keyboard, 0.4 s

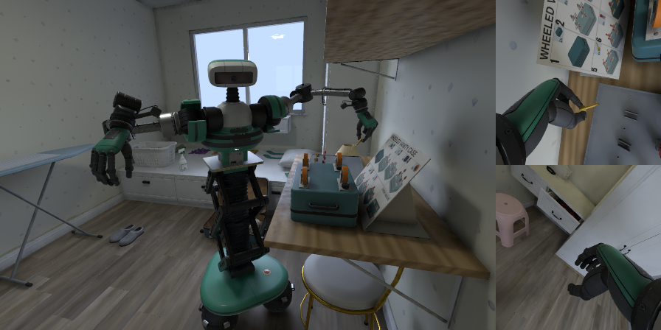R -362 219 622, 1 100 0, -19 0 -98, 42, tips 15 18 125, 21 75 125, 4 76 125, -12 76 122, -28 78 109. L 562 259 1176, 0 92 38, -48 -33 81, 2, tips 16 -35 124, 16 -58 126, 7 -45 63, -10 -43 56, -22 -42 51. Base. Camera 1336, -1 30 95, 100 4 0

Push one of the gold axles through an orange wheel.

L> a24 f10 s48 k7 e9 j12 x2
